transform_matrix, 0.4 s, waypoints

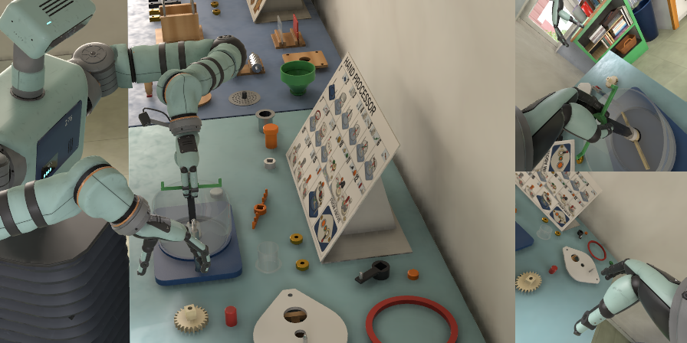R 541 -348 231, 0 0 -100, 91 42 0, 81, tips 13 -10 103, 18 89 104, 3 89 105. L 427 -16 140, -1 -2 -100, -54 84 -1, 11, tips 13 -28 103, 19 -50 104, 5 -52 104. Base. Camera 1019 -1280 1082, -28 79 -55, 95 31 -4
right matrix: -0.419 0.908 -0.002 0.541 0.908 0.419 -0.002 -0.348 -0.001 -0.002 -1.000 0.231; gripper: 0.081; thumb: 0.013 -0.010 0.103; index: 0.018 0.089 0.104; middle: 0.003 0.089 0.105
left matrix: -0.840 -0.542 -0.009 0.427 -0.542 0.840 -0.017 -0.016 0.017 -0.009 -1.000 0.140; gripper: 0.011; thumb: 0.013 -0.028 0.103; index: 0.019 -0.050 0.104; middle: 0.005 -0.052 0.104
base: 0.000 0.000 0.000

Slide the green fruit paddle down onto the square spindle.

right matrix: -0.419 0.908 -0.002 0.541 0.908 0.419 -0.003 -0.348 -0.001 -0.003 -1.000 0.230
left matrix: -0.780 -0.618 -0.095 0.428 -0.615 0.786 -0.065 -0.015 0.115 0.007 -0.993 0.113; gripper: 0.000; thumb: 0.013 -0.031 0.102; index: 0.019 -0.050 0.105; middle: 0.005 -0.048 0.103
